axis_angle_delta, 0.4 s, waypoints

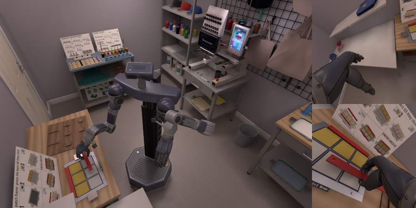R 490 -256 55, 0 0 -100, 85 -53 0, 20, tips 14 28 124, 24 62 125, 6 63 125, -10 43 56, -22 41 51. L 409 324 343, 0 0 -100, -100 0 0, 96, tips 15 12 123, 21 -106 124, 4 -106 125, -12 -107 122, -28 -104 102. Base. Camera 922 538 1203, -68 -33 -65, -43 90 0

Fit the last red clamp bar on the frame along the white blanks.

right position: 0.6 9.2 -0.5; rotation: 0.06 -0.22 -0.97 2.9; gripper: 0.6; thumb: 0.3 2.2 -0.7; index: -0.2 -1.1 -0.4; middle: 0.0 -0.9 -0.4; ring: 0.0 -0.1 0.0; little: 0.0 0.0 0.0
left position: 0.0 -0.1 0.0
base: 0.0 0.0 0.0
